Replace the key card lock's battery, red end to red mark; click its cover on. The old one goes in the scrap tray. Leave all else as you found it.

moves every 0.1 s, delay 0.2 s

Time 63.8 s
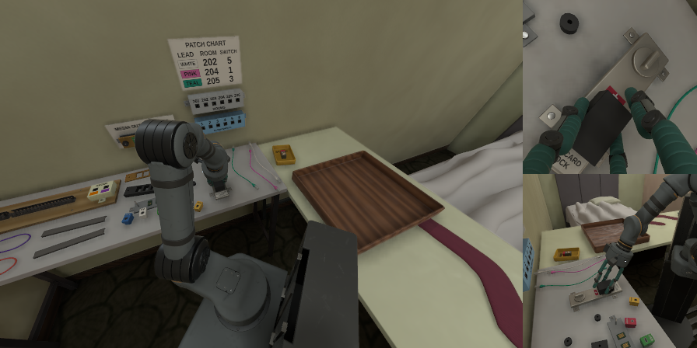C543 R444652402481587546468450580053e452548324 E431544

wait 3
R500499500500500499518
hold
R500499500
hold
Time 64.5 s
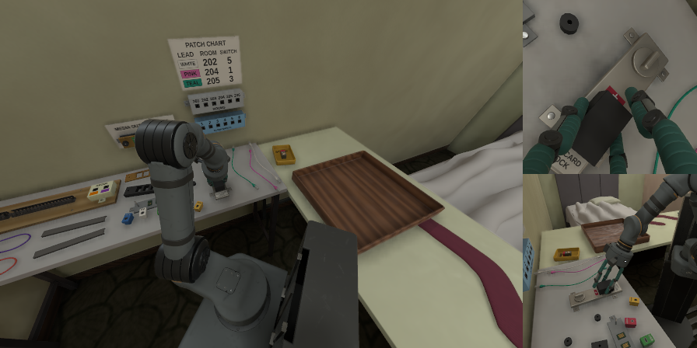C543 R444651402481586546468450580056e452548324 E431544

hold
hold
R501497499
R502488496
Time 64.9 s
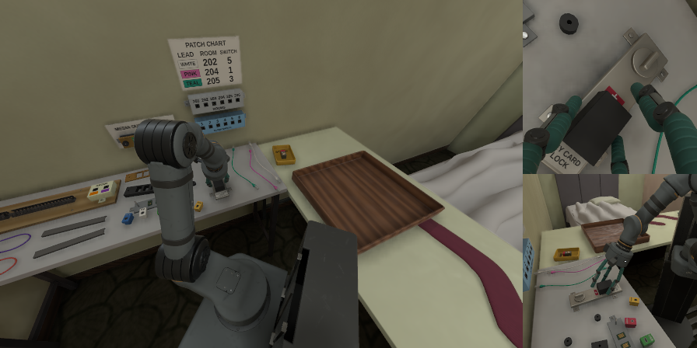C543 R444651402481587546467450580071e452548324 E431544

R503478492
R504470487
R505464486
R506463486
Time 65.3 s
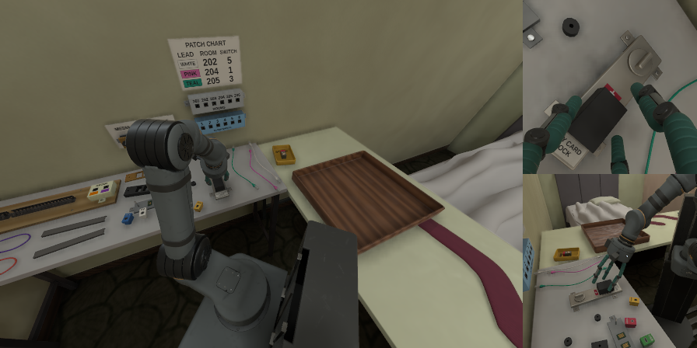C543 R445644400481587546467450580071e452546320 E431544

R506467487
R504475490
R503483494
R501492498
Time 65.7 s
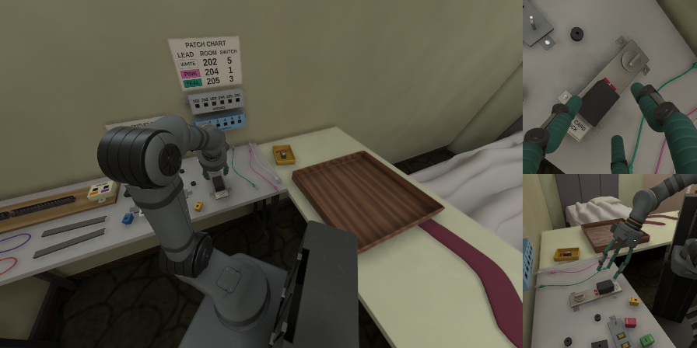C543 R447629394482586547467450580071e451542307 E431544

hold
hold
hold
hold
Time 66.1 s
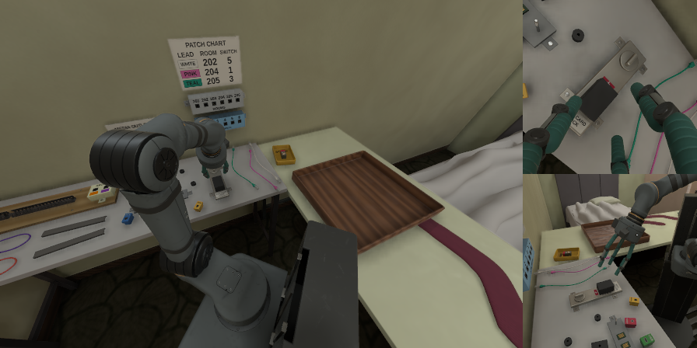C543 R448626393481587546467450580071e451542304 E431544

hold
hold
hold
hold
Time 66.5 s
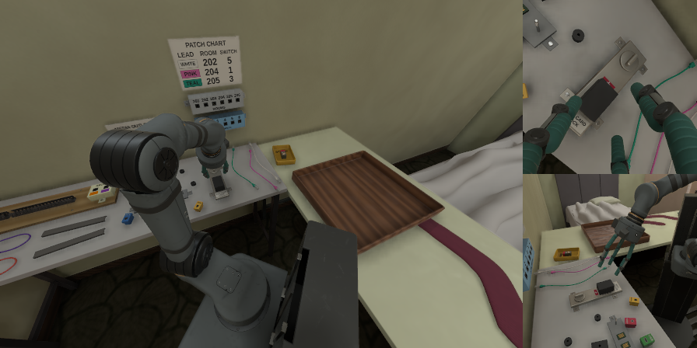C543 R448626393481587546467450580071e451542304 E431544

hold
hold
hold
hold
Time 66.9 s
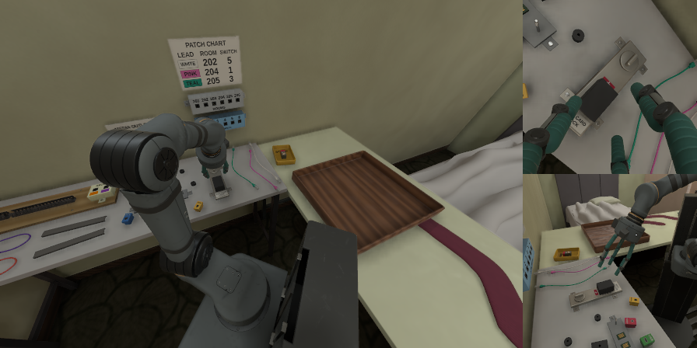C543 R448626393481587546467450580071e451542304 E431544

done
